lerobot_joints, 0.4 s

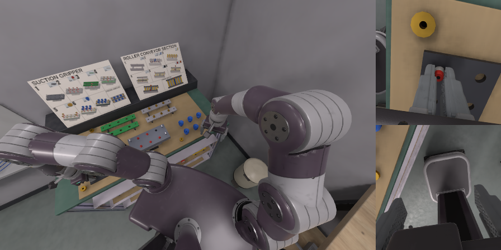R joints -38 19 10 110 0 42 38, 347 36 1062, 0 0 -100, 0 -100 0, 94. L joints 108 39 27 89 1 25 -147, -66 573 892, 1 -1 -100, 61 79 0, 12. Torso joints 768. Base. Camera 5 30 1631, 51 21 -83, 38 -92 0
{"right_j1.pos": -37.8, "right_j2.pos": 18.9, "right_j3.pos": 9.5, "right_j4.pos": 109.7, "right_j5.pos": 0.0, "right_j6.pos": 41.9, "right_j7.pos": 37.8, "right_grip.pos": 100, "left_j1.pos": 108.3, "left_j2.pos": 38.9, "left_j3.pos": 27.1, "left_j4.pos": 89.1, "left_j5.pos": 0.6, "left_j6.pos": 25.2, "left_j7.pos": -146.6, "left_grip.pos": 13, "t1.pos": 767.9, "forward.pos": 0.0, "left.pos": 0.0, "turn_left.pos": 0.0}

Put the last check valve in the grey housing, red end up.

{"right_j1.pos": -37.7, "right_j2.pos": 18.9, "right_j3.pos": 9.5, "right_j4.pos": 109.7, "right_j5.pos": 0.1, "right_j6.pos": 41.9, "right_j7.pos": 37.7, "right_grip.pos": 100, "left_j1.pos": 106.5, "left_j2.pos": 30.6, "left_j3.pos": 26.2, "left_j4.pos": 94.6, "left_j5.pos": 0.5, "left_j6.pos": 28.9, "left_j7.pos": -144.8, "left_grip.pos": 0, "t1.pos": 767.9, "forward.pos": 0.0, "left.pos": 0.0, "turn_left.pos": 0.0}
